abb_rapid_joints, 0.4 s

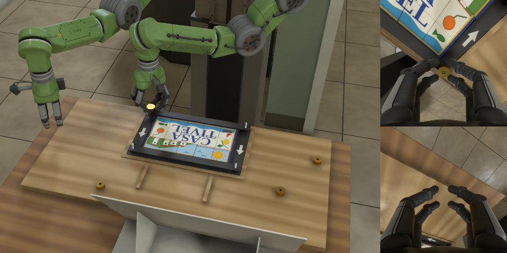R joints 17 2 53 48 134 129 -100, 531 -338 79, 0 0 -100, -80 -59 0, 17, tips 19 -17 147, 18 16 147, -18 16 146, -18 -16 147. L joints -49 -5 38 76 126 139 -47, 350 -112 55, 0 1 -100, 73 -68 0, 16, tips 19 16 146, 18 -16 147, -18 -18 147, -18 17 146. Torso joints 808. Base. Camera 1394 403 1004, -70 -26 -66, -35 94 1
T_ROB_R: MoveAbsJ [17.3,2.0,52.9,48.0,133.7,129.0,-100.0], vmax, fine, tool0;
T_ROB_R: g_MoveTo 16.9;
T_ROB_R: Set_thumb [18.5,-16.5,146.9];
T_ROB_R: Set_index [18.4,16.3,146.8];
T_ROB_R: Set_middle [-18.4,16.3,146.4];
T_ROB_R: Set_ring [-18.4,-16.4,146.8];
T_ROB_L: MoveAbsJ [-49.2,-4.7,37.7,75.6,126.2,139.4,-47.5], vmax, fine, tool0;
T_ROB_L: g_MoveTo 16.0;
T_ROB_L: Set_thumb [18.8,16.0,146.5];
T_ROB_L: Set_index [18.4,-16.0,146.6];
T_ROB_L: Set_middle [-18.4,-17.7,146.5];
T_ROB_L: Set_ring [-18.4,16.6,146.4];
Set_torso [807.6];
Set_base [0.0,0.0,0.0];

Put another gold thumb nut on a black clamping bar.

T_ROB_R: MoveAbsJ [14.5,3.6,52.5,47.3,133.1,129.8,-97.8], vmax, fine, tool0;
T_ROB_R: g_MoveTo 16.8;
T_ROB_R: Set_index [18.4,16.2,146.9];
T_ROB_R: Set_middle [-18.4,16.1,147.0];
T_ROB_R: Set_ring [-18.4,-16.8,146.9];
T_ROB_L: MoveAbsJ [-46.5,-10.4,44.2,78.7,120.2,147.4,-48.7], vmax, fine, tool0;
T_ROB_L: g_MoveTo 16.9;
T_ROB_L: Set_thumb [18.9,16.3,146.4];
T_ROB_L: Set_index [18.4,-16.6,146.7];
T_ROB_L: Set_middle [-18.4,-16.1,146.6];
T_ROB_L: Set_ring [-18.4,17.4,146.4];
Set_base [0.0,0.2,0.0];
